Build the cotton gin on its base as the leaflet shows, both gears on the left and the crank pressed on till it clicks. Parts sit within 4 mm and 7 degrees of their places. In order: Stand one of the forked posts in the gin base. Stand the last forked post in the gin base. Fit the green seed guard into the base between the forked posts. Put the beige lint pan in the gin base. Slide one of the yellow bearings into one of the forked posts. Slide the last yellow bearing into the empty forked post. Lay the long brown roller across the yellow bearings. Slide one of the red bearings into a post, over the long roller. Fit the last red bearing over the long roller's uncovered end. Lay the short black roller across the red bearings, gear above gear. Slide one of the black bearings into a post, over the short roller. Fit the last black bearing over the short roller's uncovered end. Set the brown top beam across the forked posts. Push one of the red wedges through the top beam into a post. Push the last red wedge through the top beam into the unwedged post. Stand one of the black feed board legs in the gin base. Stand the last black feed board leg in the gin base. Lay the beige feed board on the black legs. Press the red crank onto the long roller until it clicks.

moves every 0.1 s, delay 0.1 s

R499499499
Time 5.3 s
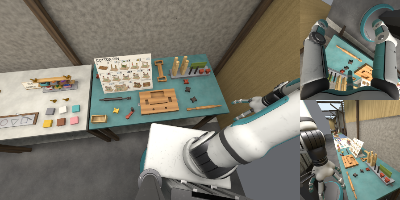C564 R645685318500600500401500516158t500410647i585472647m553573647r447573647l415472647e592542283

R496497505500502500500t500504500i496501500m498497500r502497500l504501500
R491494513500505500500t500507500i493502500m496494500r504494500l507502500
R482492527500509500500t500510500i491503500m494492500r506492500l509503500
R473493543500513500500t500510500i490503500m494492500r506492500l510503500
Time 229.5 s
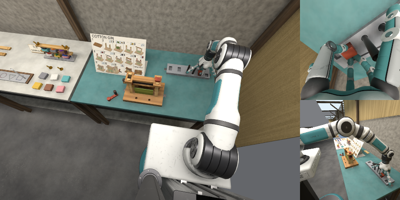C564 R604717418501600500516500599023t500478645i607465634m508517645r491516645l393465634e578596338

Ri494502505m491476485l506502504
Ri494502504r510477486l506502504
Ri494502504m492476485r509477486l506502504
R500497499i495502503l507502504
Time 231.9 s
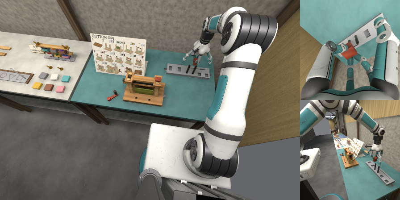C564 R578674411501600501516499599023t500478646i589471645m509516645r490516645l411471645e564562325

R442482483
R442485482
R442487482m499474487r501475487
R441489483
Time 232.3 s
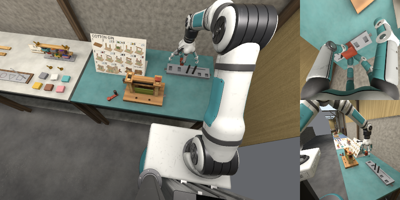C564 R552667404501600500516499599023t500478646i589471645m509516645r490516645l411471645e553552317

R441491483
R441492483m500474487r500475488
R441494482
R441495482
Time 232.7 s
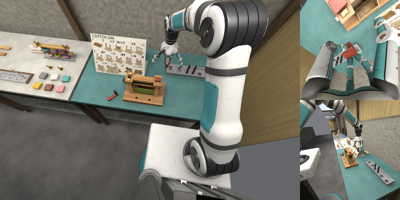C564 R528664398501600500516500599024t500478646i589471645m509516645r490516645l411471645e542547312

R442497482m501474487
R441498483
R441499483500501501500
R441501482m502474487r499475488
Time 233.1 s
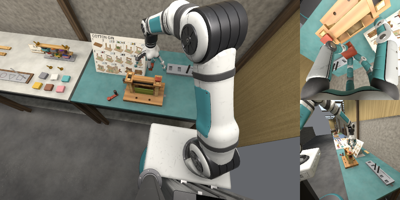C564 R498663390501600500516500599024t500478646i589471645m510516645r490516645l411471645e532547308

R442503482
R448504484
R458505487t500532477m503474487r498475488
R473505491
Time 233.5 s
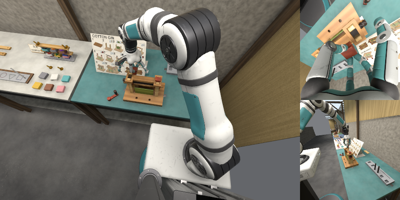C564 R474665383501600500517500599024t500477646i589471645m510515645r490515645l411471645e521550307

R486504495
R494502498
R498500498r496475488
hold
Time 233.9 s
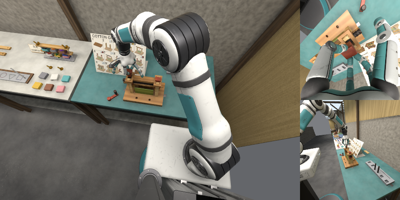C564 R468667381501600500517500599024t500477646i589471645m510515645r490515645l411471645e517552308

R500499498m504474488
hold
R501499499
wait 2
Rm505474488r495475489
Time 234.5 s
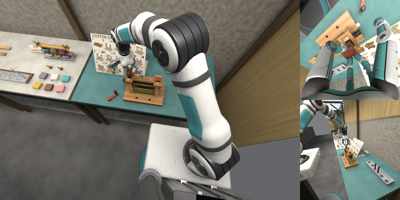C564 R467667381500600500517500599024t500477646i589471645m510515646r489515645l411471645e517553308

hold
hold
R502499498
Rm506474488r494475489
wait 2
R500501500498500500500
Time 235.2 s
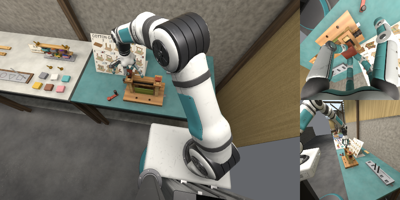C564 R468667381500600500517500599024t500477646i589471645m510515646r489515646l411471645e517552308

R500504500496500500500
R500506500
R501505499
R501505498
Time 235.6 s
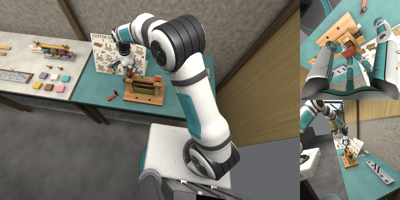C564 R467669381500600496517504599024t500477646i589471645m510515646r489515646l411471645e516555310

R501504498
R501502499
hold
hold
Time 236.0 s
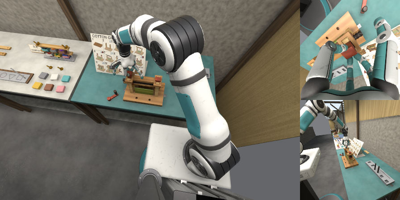C564 R467671381500600497517503599024t500477646i589471645m510515646r489515646l411471645e516555310

R501504498
R501509498
R501512498
R502514498
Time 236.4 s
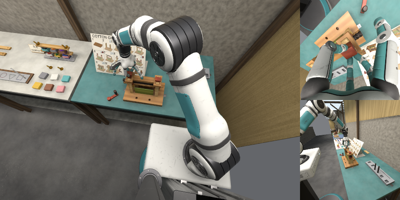C564 R467673381500600497517503599024t500477646i589471645m510515645r489515645l411471645e515556311

R502514498
R502513498
R501511498
R501509498
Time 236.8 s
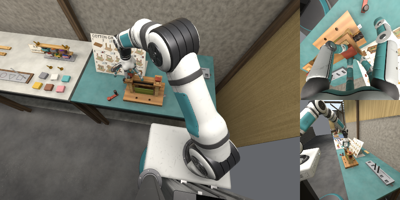C564 R467677382500600497517503599024t500477646i589471645m510515645r489515645l411471645e514558312

R502507498t500533476m507475489r493475489
hold
R502503498
R502500498
R502500498
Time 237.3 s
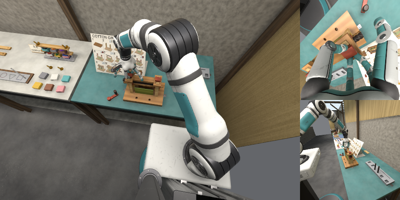C564 R467677382500600497517503599024t500477646i589471645m510515645r489515645l411471645e514559313

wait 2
Rt500525485m505479492r495480492
Rt500510496i499501501m512495501r488495501l501500501
R501500498t500475507i498501501m526523507r474523507l503501501
Rt500447506i497501502m539549504r462549504l503501502
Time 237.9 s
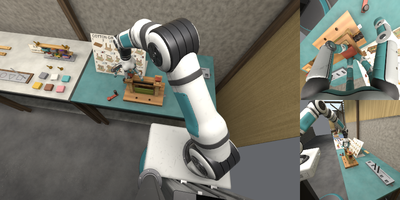C564 R467677381500600497517503599025t500477646i589471645m511515646r489515646l411471645e514558312

Rt500438500m529547501r472547501l503501501
Rt500461497i498501501m521535499r484534497
Rt500479494m512523494r490520494
R501498499t500492497
